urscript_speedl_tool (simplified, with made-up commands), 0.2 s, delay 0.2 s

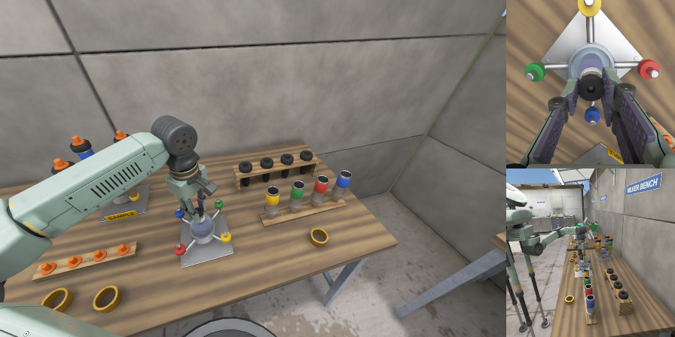R -159 448 347, 0 100 0, -50 1 -87, 27. Base. Head -17 40. Camera 597, 0 64 77, 100 0 0

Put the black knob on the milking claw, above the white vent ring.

speedl(in_tool([0.000, -0.003, 0.001, 0.02, 0.01, 1.95]), a=5)
rq_move(216)
set_base([0.000, 0.000, 0.00])
set_head([0.00, 0.00])
